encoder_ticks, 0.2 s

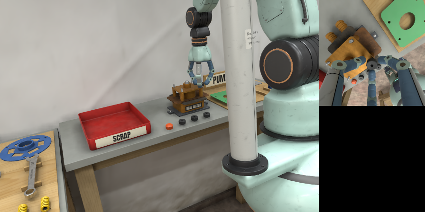R joints 0 12 120 0 41 159, 385 0 110, -1 0 -100, -94 -35 1, 33, tips 0 -24 147, 21 12 147, -21 12 147. Torso joints 280. Base. Camera -411 515 408, 86 -35 -38, -41 -91 -9
2049,2181,3419,2051,2513,3861,33,0,-24,147,21,12,147,-21,12,147,280,0,0,2048

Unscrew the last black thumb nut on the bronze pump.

2048,2181,3418,2048,2513,3889,33,0,-24,147,21,12,147,-21,12,147,280,0,0,2048
